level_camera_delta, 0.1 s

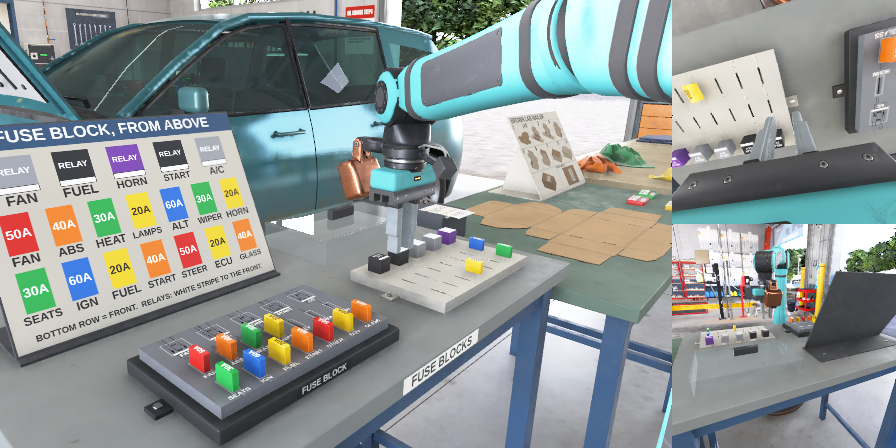R 105 263 793, -1 100 -1, -68 -1 -73, 24. Camera 354, 0 28 96, 100 -1 0

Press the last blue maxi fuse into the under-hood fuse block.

R555500558501500499500
